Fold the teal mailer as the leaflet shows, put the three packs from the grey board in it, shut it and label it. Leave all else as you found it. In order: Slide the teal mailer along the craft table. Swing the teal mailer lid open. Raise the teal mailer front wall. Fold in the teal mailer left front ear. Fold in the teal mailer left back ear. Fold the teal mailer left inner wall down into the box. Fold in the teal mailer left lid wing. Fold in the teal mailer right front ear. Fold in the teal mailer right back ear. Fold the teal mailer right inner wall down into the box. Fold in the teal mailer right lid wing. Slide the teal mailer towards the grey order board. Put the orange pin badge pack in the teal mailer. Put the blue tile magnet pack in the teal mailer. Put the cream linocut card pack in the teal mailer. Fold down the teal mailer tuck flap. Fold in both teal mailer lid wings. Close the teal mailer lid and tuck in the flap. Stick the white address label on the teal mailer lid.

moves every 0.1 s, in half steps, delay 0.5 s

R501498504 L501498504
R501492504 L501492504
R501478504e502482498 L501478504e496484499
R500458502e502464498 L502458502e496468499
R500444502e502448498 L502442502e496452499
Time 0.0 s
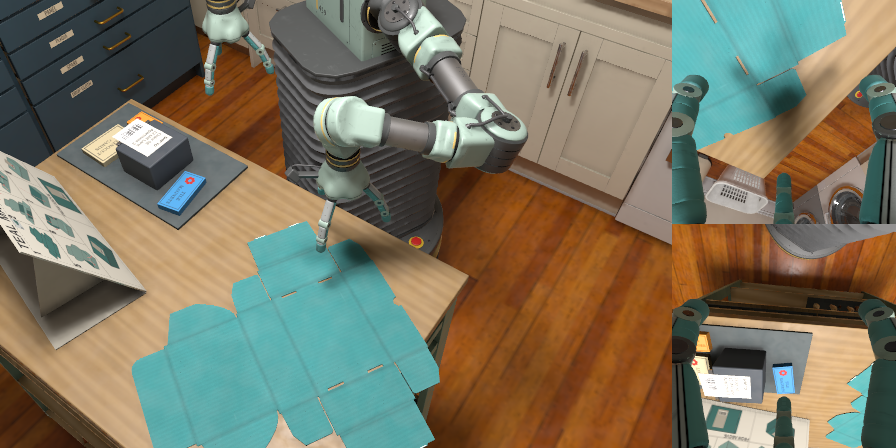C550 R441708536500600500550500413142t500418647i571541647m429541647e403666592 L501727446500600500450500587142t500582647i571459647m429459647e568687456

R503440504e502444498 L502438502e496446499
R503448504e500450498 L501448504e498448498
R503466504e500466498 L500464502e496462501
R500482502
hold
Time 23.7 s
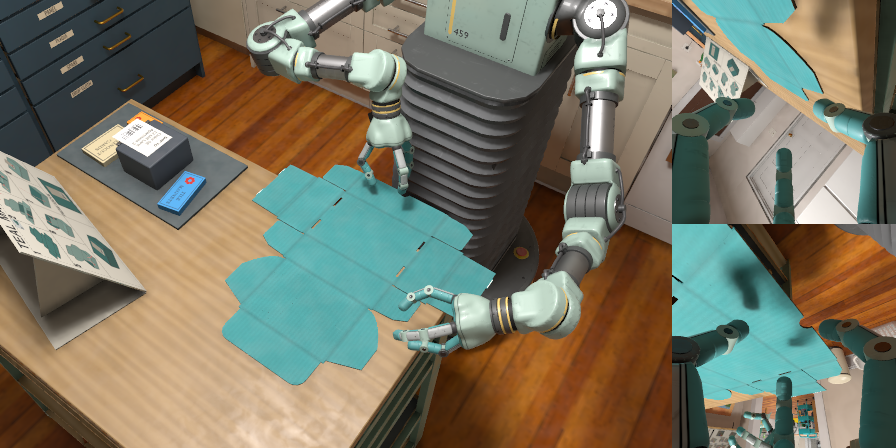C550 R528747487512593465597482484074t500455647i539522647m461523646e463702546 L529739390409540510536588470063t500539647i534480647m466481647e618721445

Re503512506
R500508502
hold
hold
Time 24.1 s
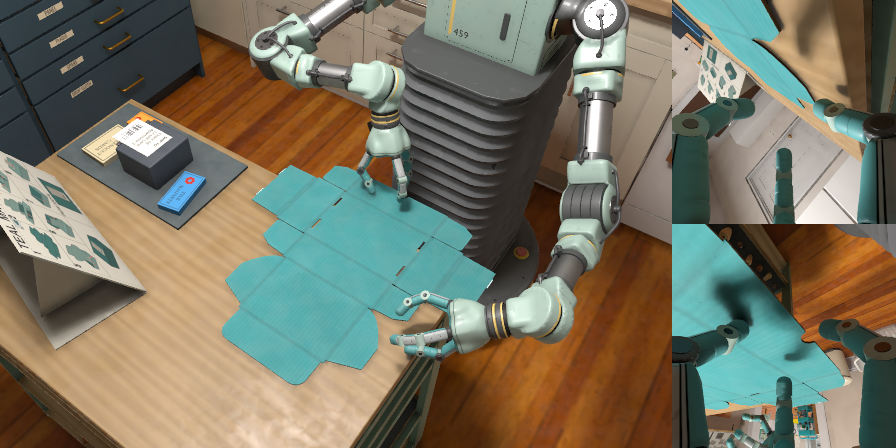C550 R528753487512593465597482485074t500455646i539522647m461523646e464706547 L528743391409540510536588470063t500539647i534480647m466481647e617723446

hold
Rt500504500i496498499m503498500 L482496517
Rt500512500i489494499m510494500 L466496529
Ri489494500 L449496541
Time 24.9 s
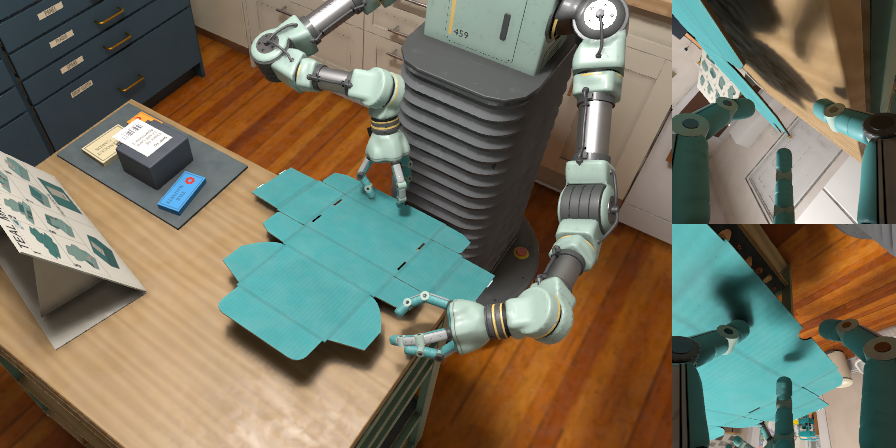C550 R528756487512593465597482484071t500457647i538522647m462522646e464707548 L527743392409540510536588470063t500539647i534480647m466481647e616724447

R500494502t500510500i490494500m510494500 L447496544
R500474502t500505500i495497500m504497500 L460496532
R498450500498502498500t500503500i495497500m504497500 L478496519
R489434491492502497500t500502499i497498499m503498499
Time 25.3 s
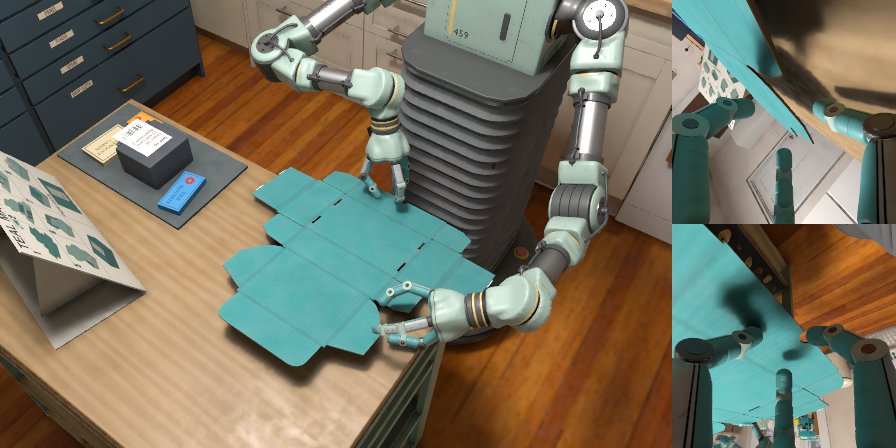C550 R528756487512593465597482484041t500473647i525514647m474515647e464707548 L518743398409541510536588470063t500539647i534480647m466481647e612727450

R475436479483500494500t500507497i491495496m509495496
R455456464473500492500t500502500i497499499m503499499
R439478452464500487500t500505498i493496496m507496496
R428494443458500486500t500496502i504502502m498502502e481540595
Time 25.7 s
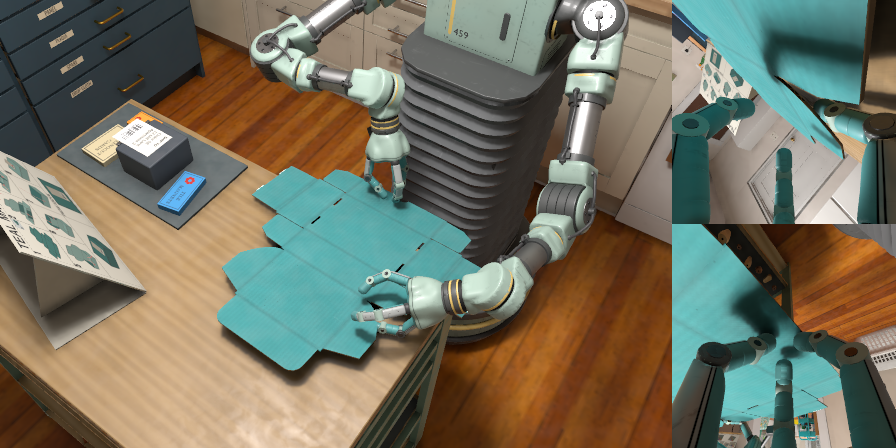C550 R528754487512593465597482484020t500484646i516509647m483509647e464706547 L510743404409541510536588470063t500540647i534480647m466481647e609728452

R421502440455500484500t500497501i504502502
R421504438453500484500
R423508440454500486500
R437522452462500489500
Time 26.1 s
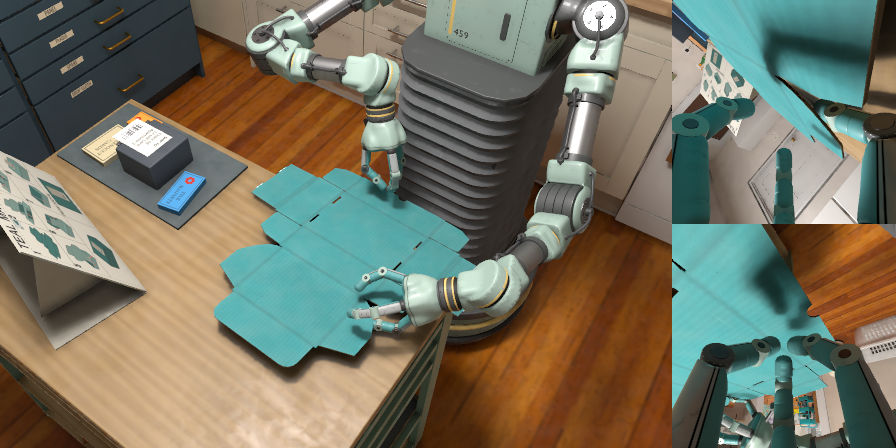C550 R524745483515589456596477486008t500488645i510506645m489506645e461704553 L510743404409540510536588470063t500540647i534480647m466481647e608728452

R453536466473500492500
R475542481 Lt500499500
R489540491492502497500
R498534498e509518507
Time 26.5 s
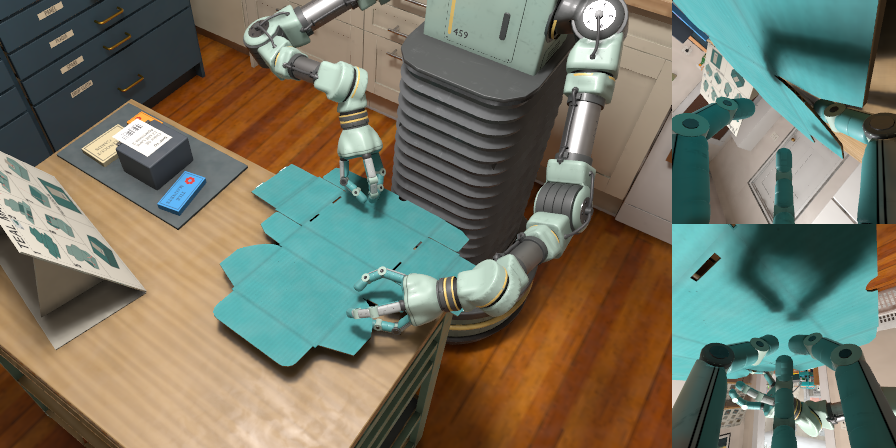C550 R511746471523572435593465494014t500485646i513507646m487508646e459712568 L509743404409541510536588470063t500540647i534480647m466481647e608728452

R500532502
R503526504 Lt500499500
R505522503t500496502
Rt500495503
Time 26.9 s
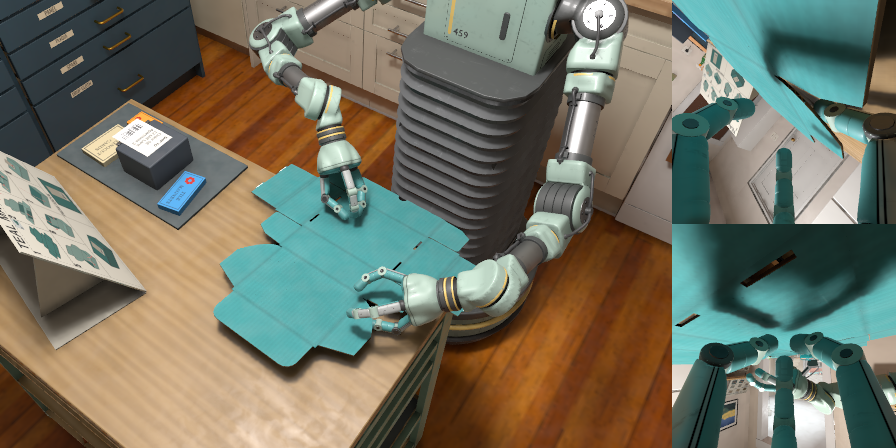C550 R505751467525564427592461498014t500485646i513508646m487508646e462718574 L509743404409541510536588470063t500540647i534480647m466481647e608728452

Rt500493504i504498501 Lt500497500
Ri504497501
Rt500491504i505496501
R507520505t500490505i505496502 Lt500496499
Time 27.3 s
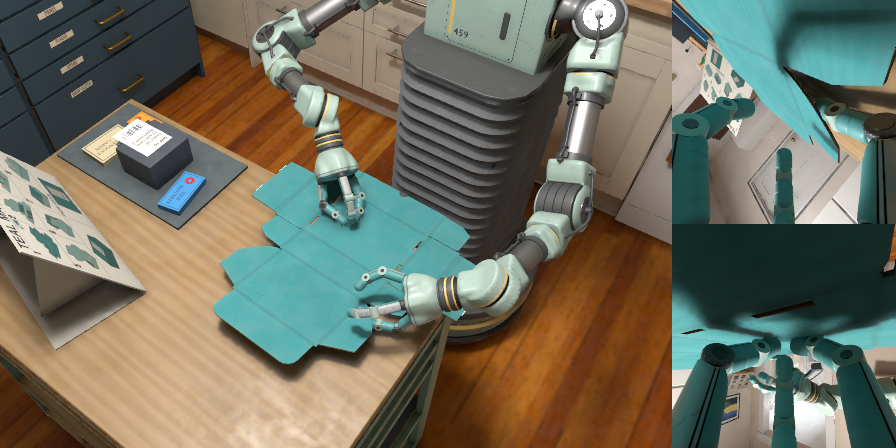C550 R504753466525562425592461499011t500489644i511509646m487508646e462719575 L510743405409541510536588470064t500541647i534480647m466481647e608728452

R507522505t500489505i506496502
Ri506495502 Lt500495499
R506524503t500488505i507495501
Rt500487505 Lt500496499
Rt500486506i508495502 Lt500496499
Rt500485506
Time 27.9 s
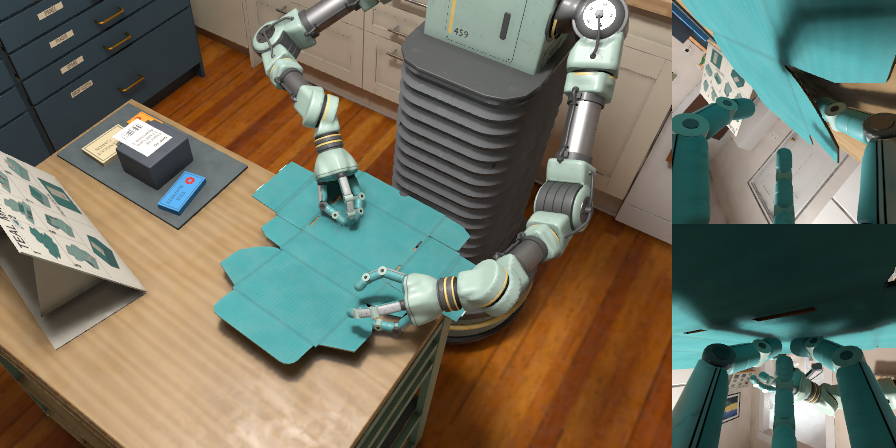C550 R504753466525561425592461499011t500489645i511509646m487508646e462719575 L510743405409541510536588470063t500540647i534480647m466481647e608728452

Ri509494502
Rt500484506
Rt500483506i510494501
Ri511494501 L498496502
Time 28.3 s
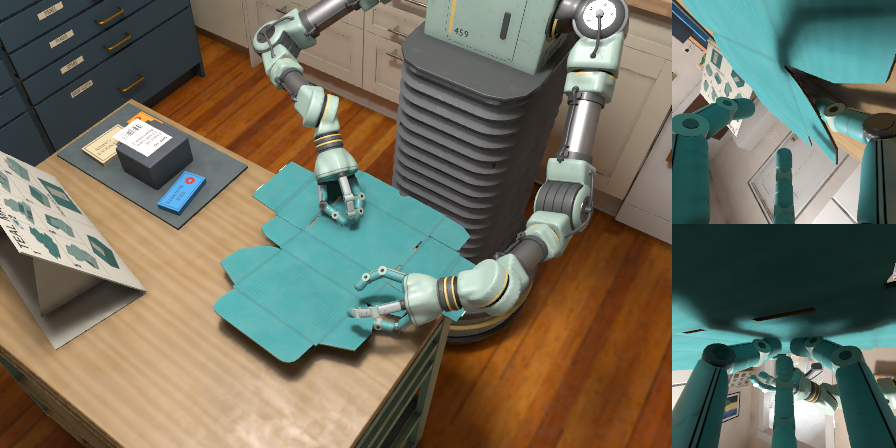C550 R504753466525561425592461499011t500488645i511509646m487508646e462719575 L510743405409540510536588470063t500539647i534480647m466481647e608728452

Rt500482507 L484492514496504503500
R505526503t500482507i511494502 L468488529491508505500
Rt500481507i512495502 L451484543487510506500
R505526503t500481507i512495503 L448482547485512508500e466508517
L462476546479516511500e476508515
R505524503i513496503 L481470539472520514500e489508510
Ri513496503 L500466532464524515500
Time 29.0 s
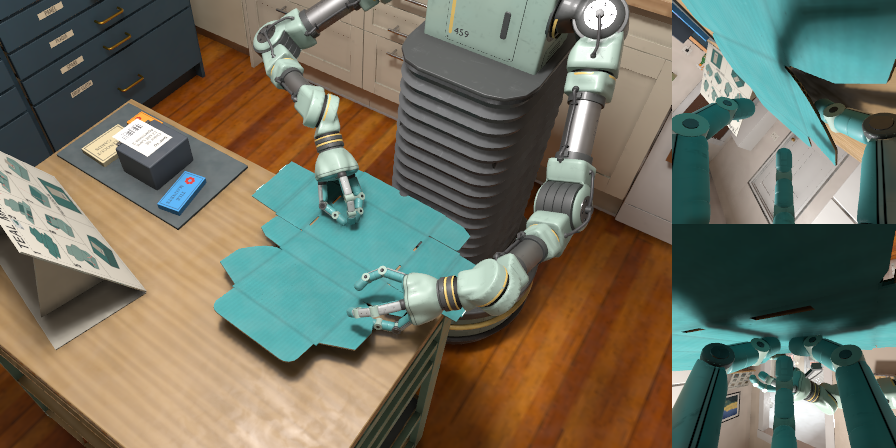C550 R504753466525561425592461499011t500487645i511507645m487508646e462719575 L509743405409540510536588469063t500539647i534480647m466481647e607728453

Rt500481506 L510466529460526518500
Ri514497503 L516466528460528516500
Ri514498504 L518468528459530514500
L522470527459530512500
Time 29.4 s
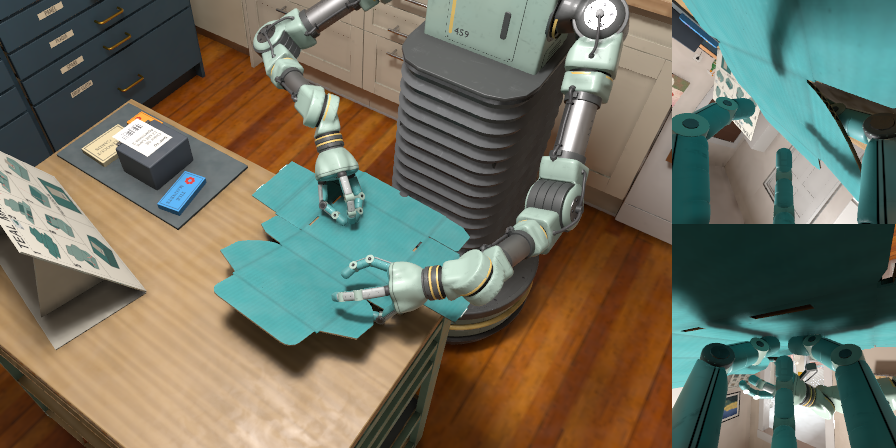C550 R504753466525561425592461499012t500487646i511507646m487508646e462719575 L502740412408537513529586459063t500539646i534480647m466481647e604730455

Ri514499504 L522470527459532512500
Ri515499504 L526474529457532514500t500497500
Rt500483506i515500504 L528476528459532514500
L528478530459532514500
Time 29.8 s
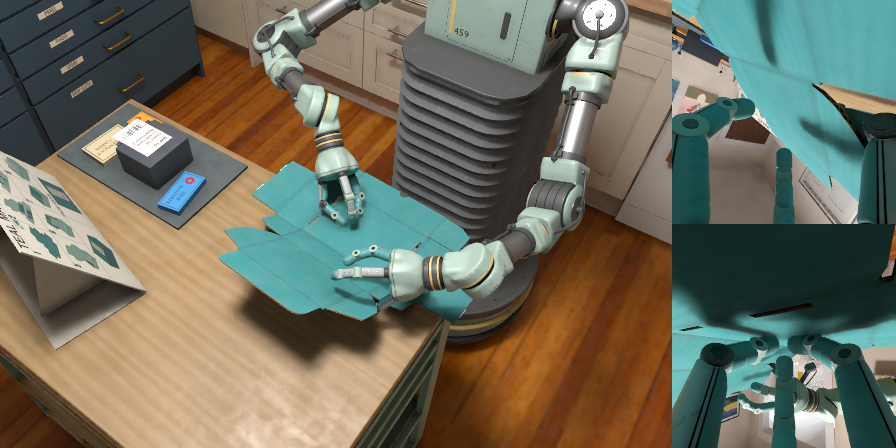C550 R504753466525561425592461499012t500485646i512506646m487508646e462719575 L503735417407532519514578439063t500539646i534480647m466481647e607730454

Ri515501504 L530480530459532512500t500498500
Rt500484505i516501504 L530482530459532512500
Ri516502504 L533484532459532512500
Rt500485505 L533486532459534512500t500498500
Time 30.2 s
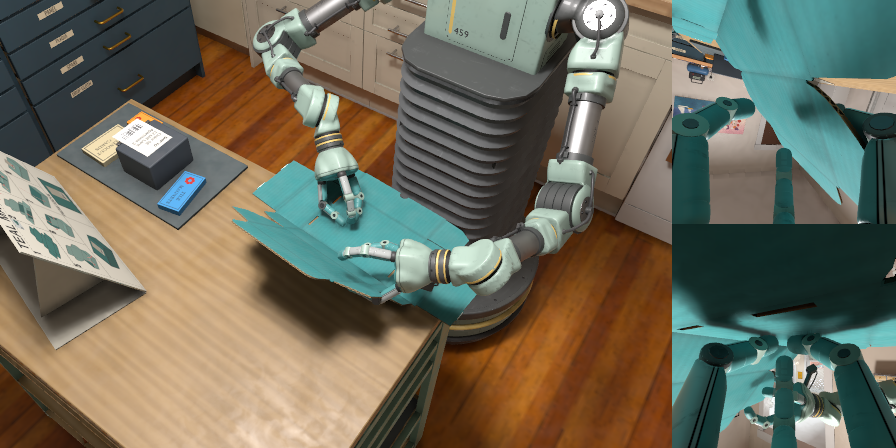C550 R504753466525561425592462499013t500485646i512505646m487508646e462719575 L507731421409530527497562422062t500539646i534480647m466481647e611729452

R507526505 L535488534459534512500t500498500
Ri516503505 L535490534459534512500
L535492536459534514500
Ri517503505 L537494537459534514500
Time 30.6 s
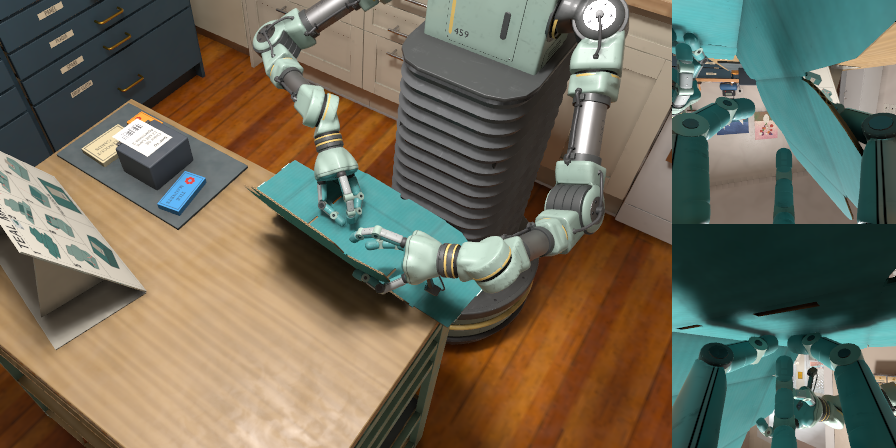C550 R504752466524561425592462499013t500485646i512506646m487508646e462719575 L512728426412531536480544412062t500539647i534480647m466481647e615727450

R507524505t500486505i517504505 L537500537459534514500
R507524505506500499500 L539504537459532514500e525496495
Rt500487505i518505505 L541508537459532514500t500499499
L541510537460530516500
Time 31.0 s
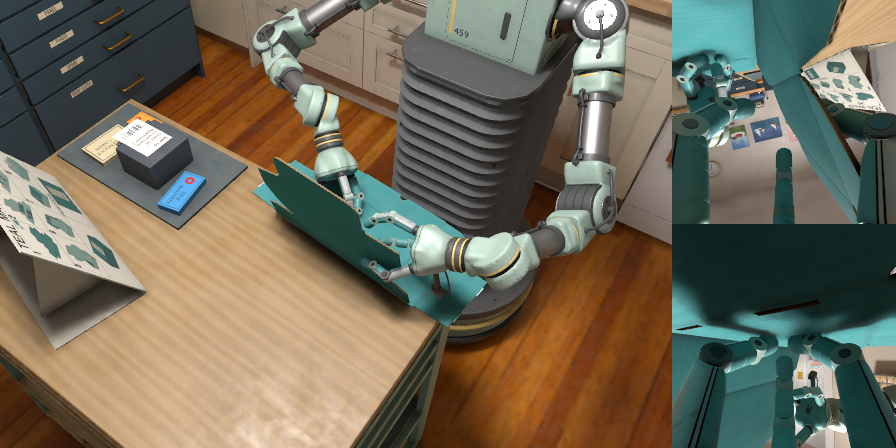C550 R504752466524561425592462499013t500485646i512506646m487508646e462719575 L517727431417533544462522410063t500539647i534480647m466481647e619726448

L542514539460528516500
Ri518506505 L541518537460526518500
Rt500487505i519506506 L539522537458526518500
L539526535458526520500t500497500
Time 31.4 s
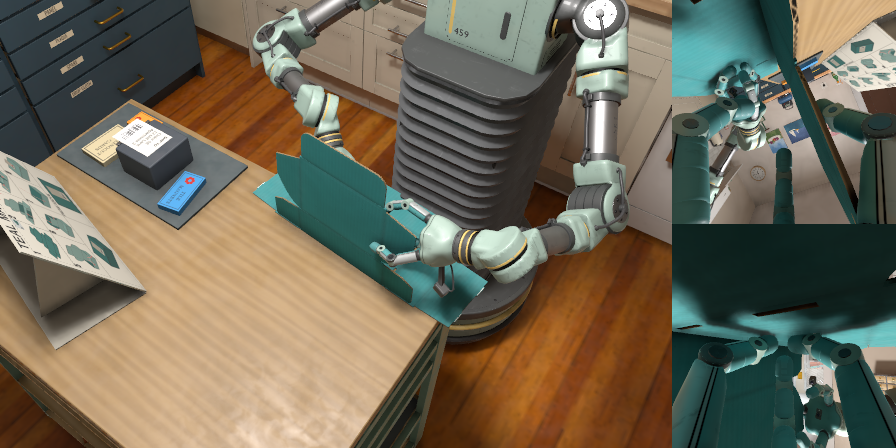C550 R504753466525561425592462499013t500485646i512506646m487508646e462719575 L523727437422537551445499417062t500539647i534480647m466481647e624725447

Rt500488505i519506506 L537530533460526520500
L537534531461526522500t500496500
L532534528463526521500
Ri519506505 L523526521472520516500
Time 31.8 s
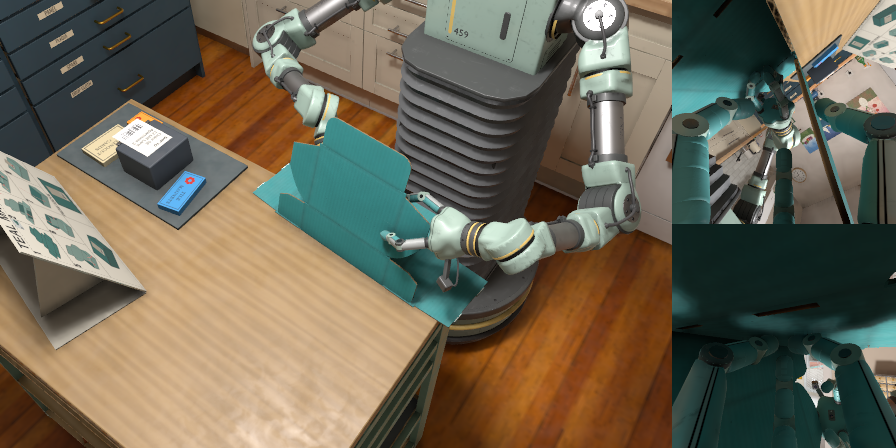C550 R504753466524561425592462499013t500485646i512506646m487508646e462719575 L530730442427542554434476428063t500541646i534480647m466481647e631725447

Lt500496499
Lt500494499
Lt500492499
L501504506
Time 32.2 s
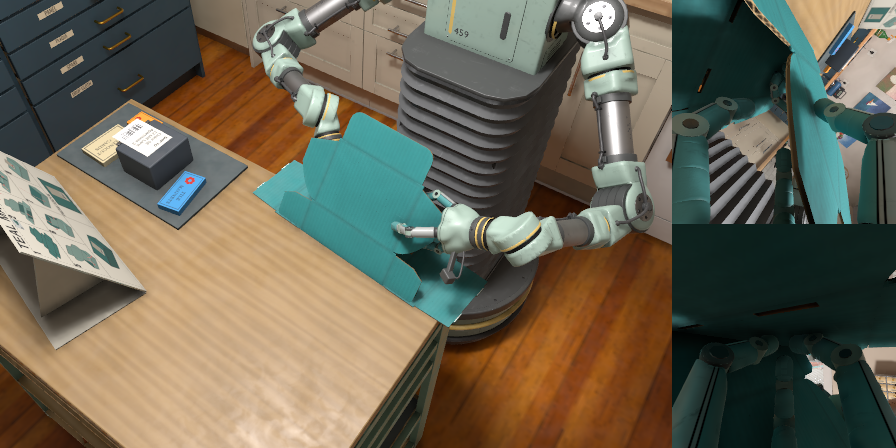C550 R504753466524561425592462499013t500485646i513507646m487508646e462719575 L536735448429546554429454446063t500540647i534480647m466481647e637727449

Lt500490498
L494498501507498495500t500496499i505497500m495497500
Rt500488504i520505506 L483488490519492489500
L473478481528486484500t500497499
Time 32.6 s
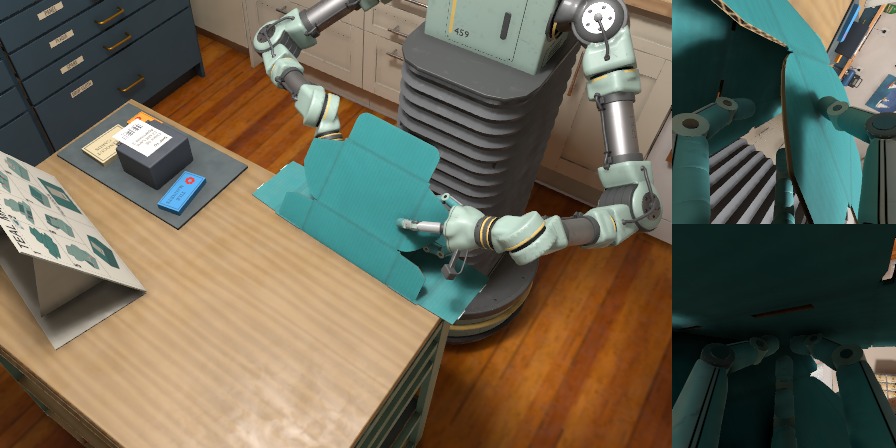C550 R504753466524561424592462499013t500486646i513508646m487508646e462720575 L538737449430547554429445455066t500544647i534480647m466481647e639727449

L466472472535482479500
Ri520504506 L463468467537480479500t500499499
L465466464537478479500e450486487
R506526503 L474470459538478481500t500501500
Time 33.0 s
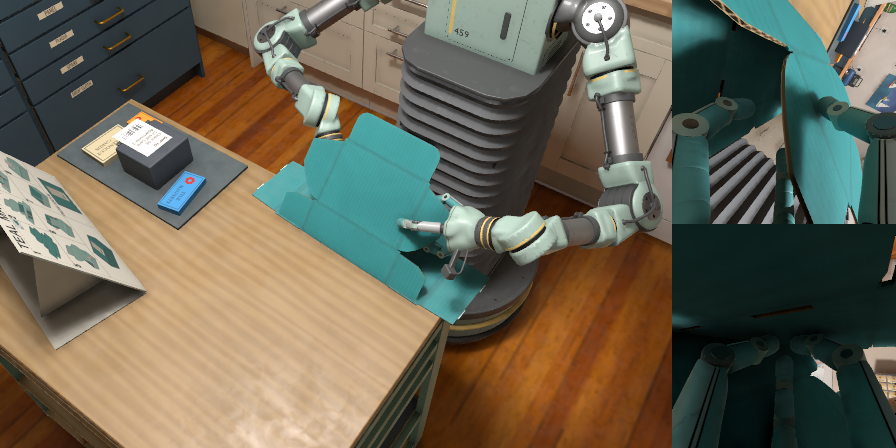C550 R504753466524560424592462499013t500486646i513508646m487508646e462720575 L538737449430547554429446454068t500543647i536479647m465480647e638727449

L487474449536478481500t500503501
L498480440536478483500t500504501
L503482435536478483500
Rt500487504 L517484429534478483500
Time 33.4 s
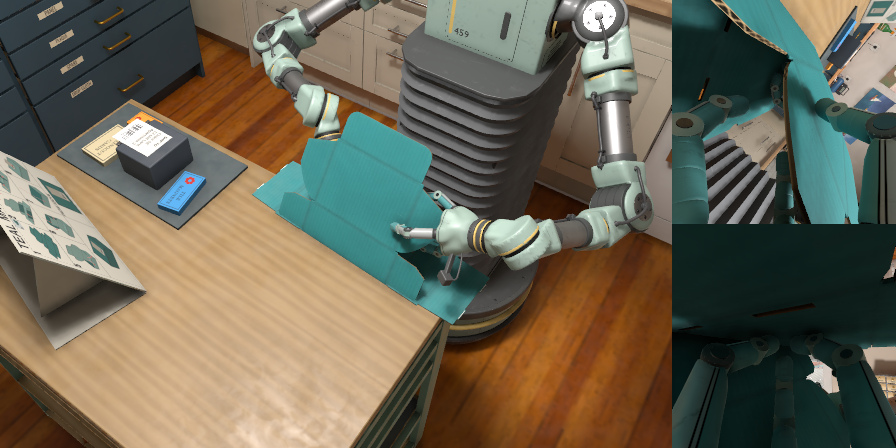C550 R504753466525561425592462499014t500486646i513508647m487508646e462719575 L533733445430544556429463440071t500541646i539478647m462478647e631724447

L534488421530478486500t500501500
Ri521503505 L553490412527480488500
L566494408523480491500
R505516503 L559496442513484490500t500499500
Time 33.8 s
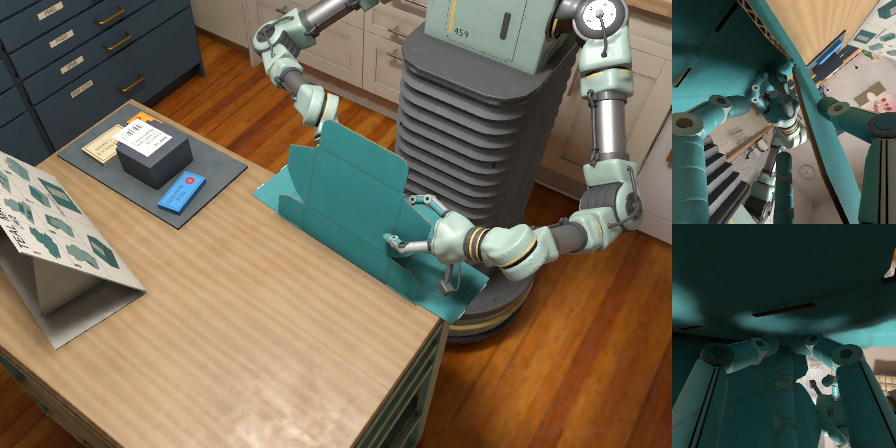C550 R504753466525561425592462499013t500486646i513508647m487508646e462719575 L530729436427540556435486425074t500545647i539478647m462478647e627722445

R505498503t500488504 L537502507496488486500
R505484503510500501500 L514506573481494482500e554534523
R507478505525500505500 L498510619471496480500
R509480509542498508500t500493502 L493508642467498478500
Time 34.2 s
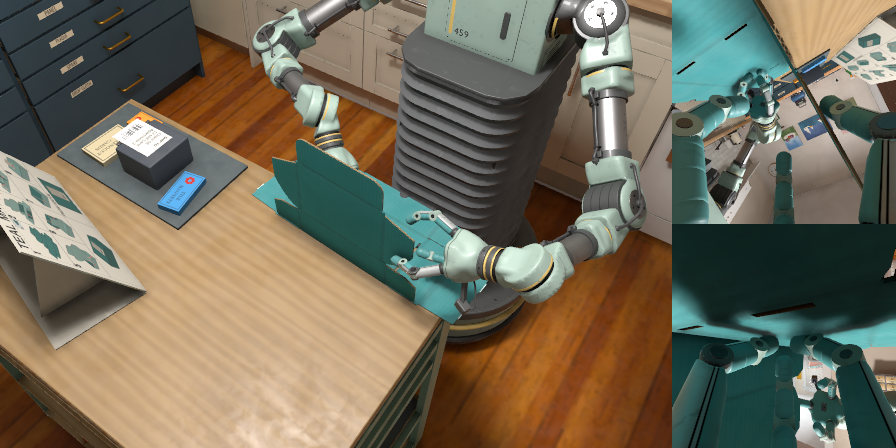C550 R504753466525561425592462500014t500485646i513508647m487508646e462719575 L535727424424537554443502418074t500546647i539478647m462478647e629717442

R510482511554496511500t500501499i509501502 L492508650465498479500
R510484511560496512500t500511496i490496496m503498498 L493510652465500479500
R508484511562496512500t500515494i480492492m508495496 L494516650467500480500
R507482509562496514500t500517493i474490488m513492493 L496524648471500482500e492518513
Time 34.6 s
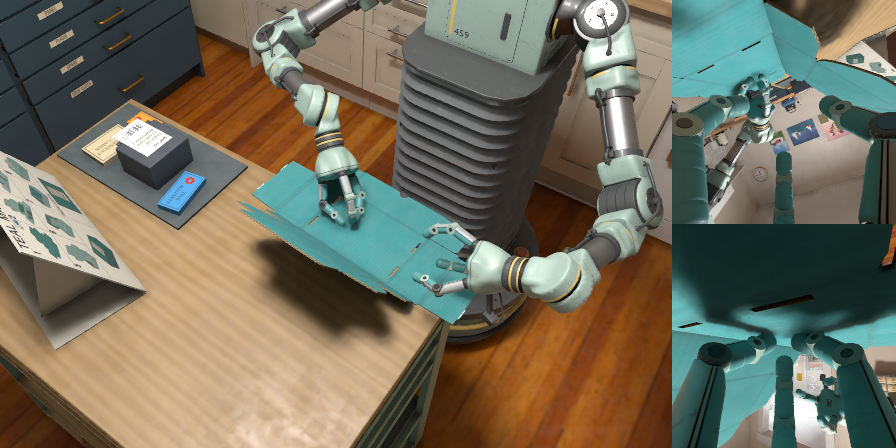C550 R504751466525563427592462498023t500478649i519509649m487508646e461717573 L541728425424543548449505414074t500545647i539478647m462478647e637720444

R507484509562494514500t500513494i480491489m513492492 L504536645476500483500e488526518
R507484509560494514500t500496503i504503503m493504504 L509548640480500487500e487536524
R509484509560496512500 L516558635483500490500
R509484509560496512500t500494503i506505504 L518558619487500492500
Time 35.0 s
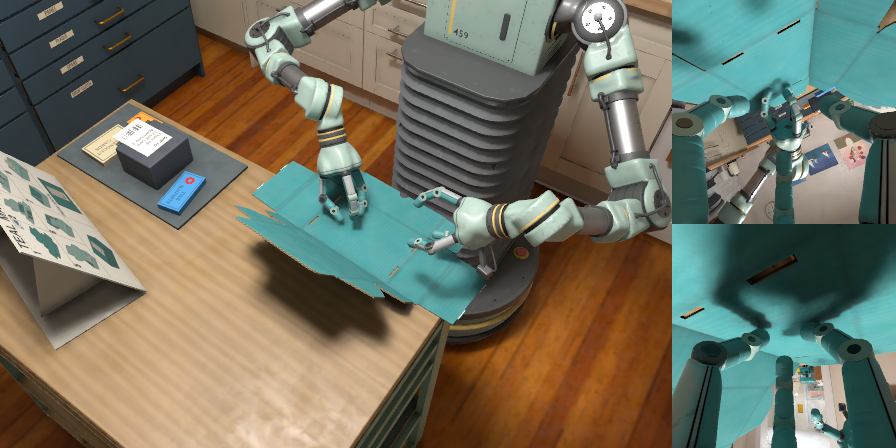C550 R505750468522582447594468490022t500480647i523509649m488507646e459706559 L540731447430561537450494414074t500545647i539478647m462478647e642723447

R509486509560496514500 L513542583
R507486507560496514500
R507488507560496514500
R507488507554496511500
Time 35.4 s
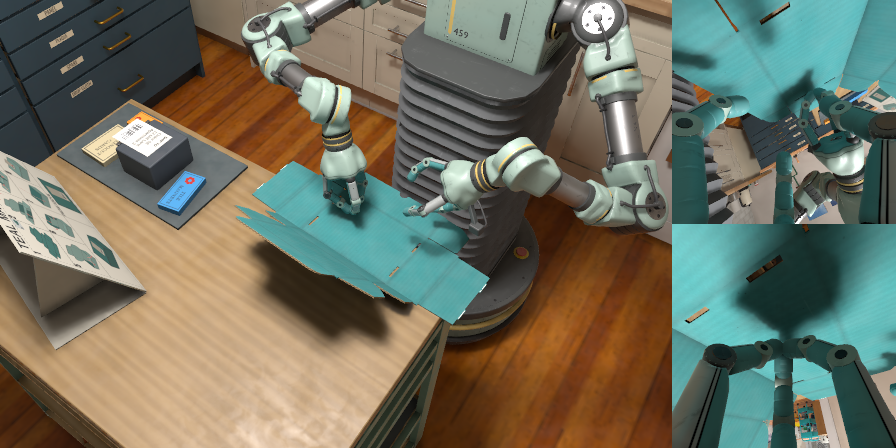C550 R506748470517596478596479484003t500489645i509504644m493504644e462693542 L540737469436571528449487415074t500545647i539478647m462478647e641728450

R507490505537498507500
R503492506521498505500
L501496504
hold
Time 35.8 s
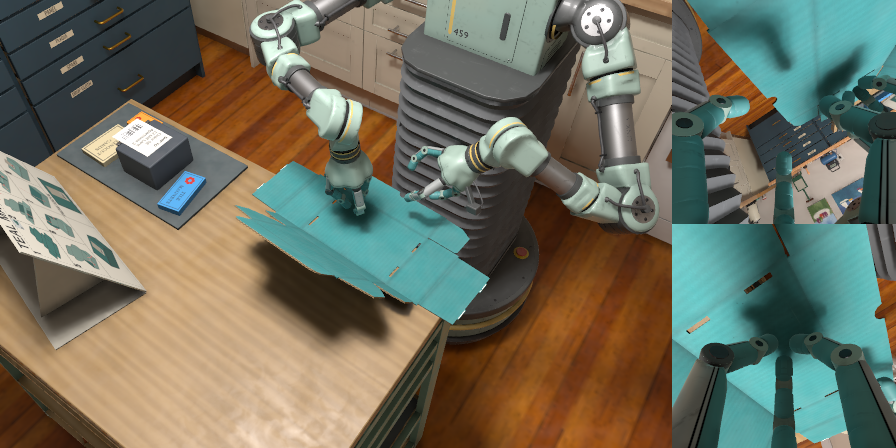C550 R507746472510598514598493481015t500485647i513508647m487508647e471683527 L542744481438574524449485415074t500545647i539478647m462478647e640732453

R500498502500500500500
R500498502
hold
hold
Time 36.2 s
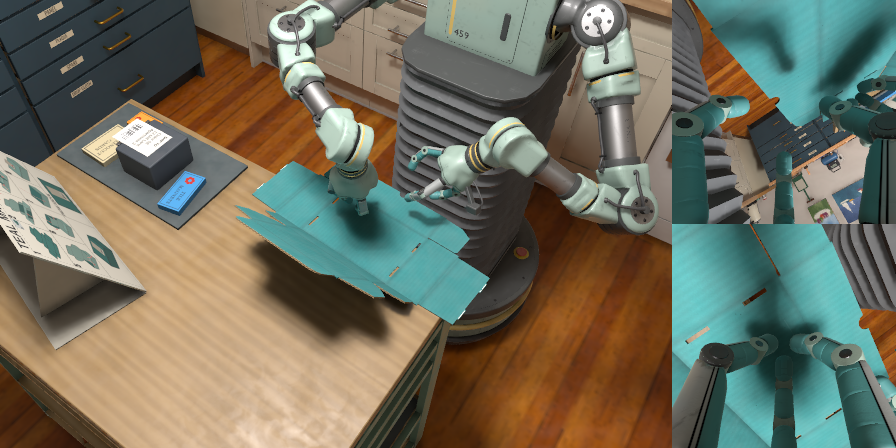C550 R508745473506595531598499481015t500485646i513508647m487508647e478678519 L542744481438574525449485416074t500545647i539478647m462478647e640732453

L500500502
hold
L500502502
hold
hold
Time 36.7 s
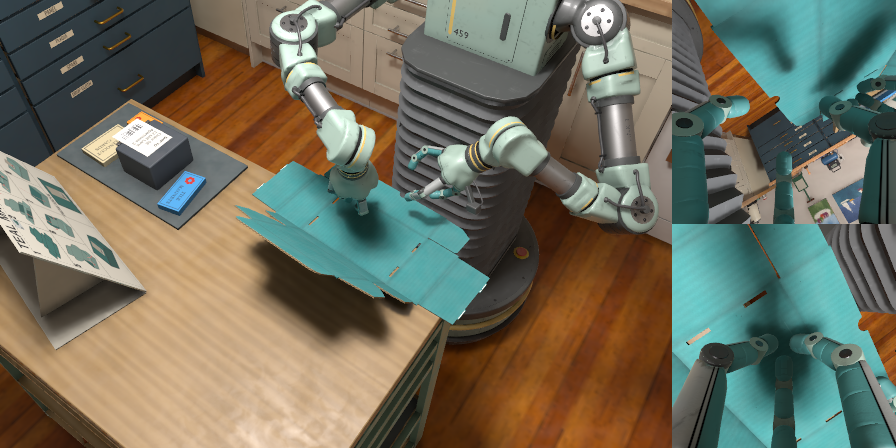C550 R508745473506595531598500481015t500485646i513508647m487508647e478678519 L542744481438574525449485416074t500545647i539478647m462478647e640732453

hold
Rt500495500i505503500m495503500
Rt500484500i509505499m491505499
Rt500481502i516509504m489506501
Rt500479501i519511505m487507501
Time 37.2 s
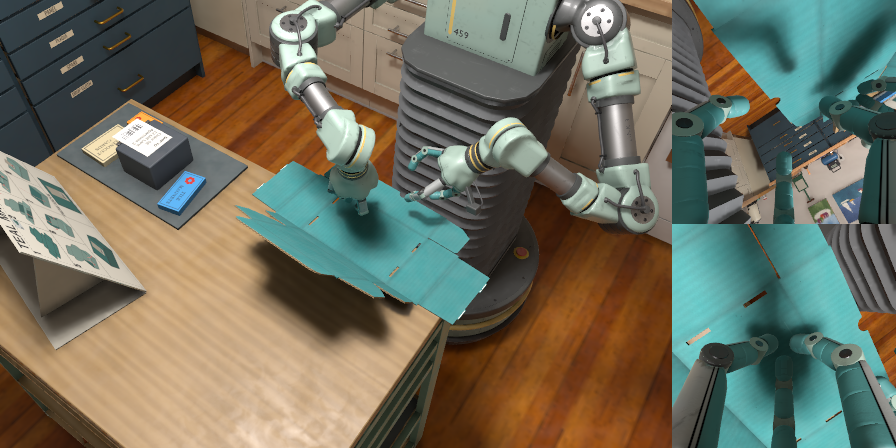C550 R508745473506595531598500481015t500485646i513508647m487508647e478678519 L543745481438574525449485416074t500545647i539478647m462478647e640732453

Rt500478500i519511503m486508501
Rt500480499i520512502m486508501
Ri520512500m486508500
Ri520512498m486508499
Ri520512496m489507498
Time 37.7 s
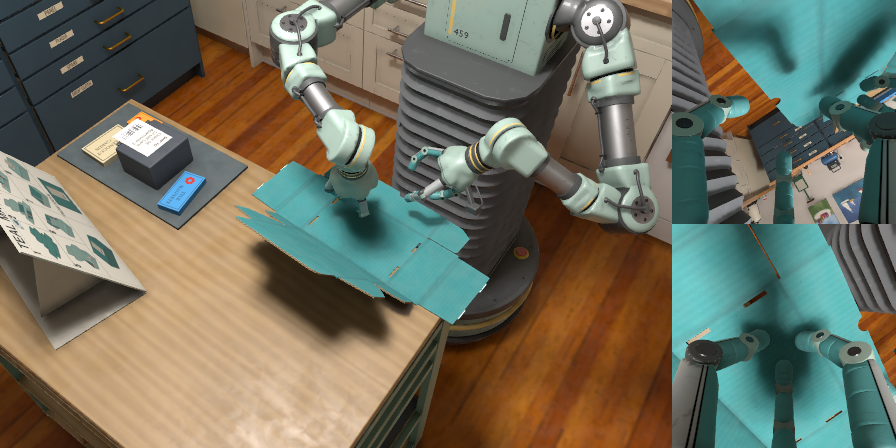C550 R508745473506595531598500481040t500469648i524514648m478513647e478678519 L543745481438574525449485416074t500545647i539478647m462478647e640732453

Ri520511495
Ri520511493
Ri520511491m498501500
Ri519511489
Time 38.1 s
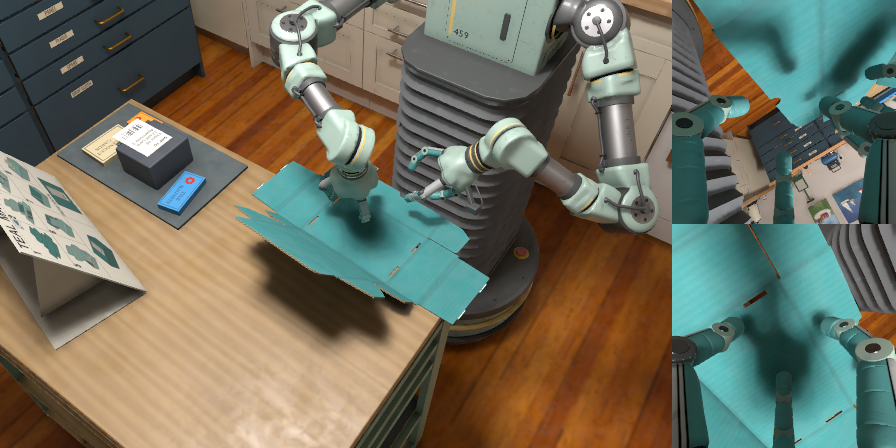C550 R508745473506595531598500481084t500447647i547528651m462521648e478678519 L543745481438574525449485416074t500545647i539478647m462478647e640732453

Ri518511488
R498504502498500500500i515509489 L498508502
R496516501494500499500i511506491 L498528502
R496528499i509505493 L500546502
